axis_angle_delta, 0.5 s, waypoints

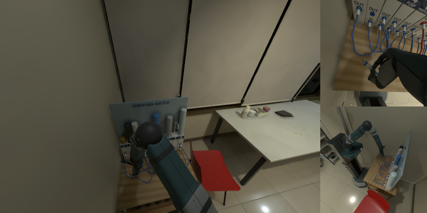R 427 267 928, -46 34 -82, 73 -38 -57, 0, tips 18 40 106, 19 55 108, 7 45 65. Camera 28 156 1775, 83 -16 -54, -19 -98 0

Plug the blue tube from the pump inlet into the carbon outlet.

position: 10.8 3.2 0.2; rotation: 0.30 -0.12 -0.95 49.0; thumb: 0.2 1.3 -0.8; index: 0.3 -1.2 -0.8; middle: 0.0 0.0 0.0
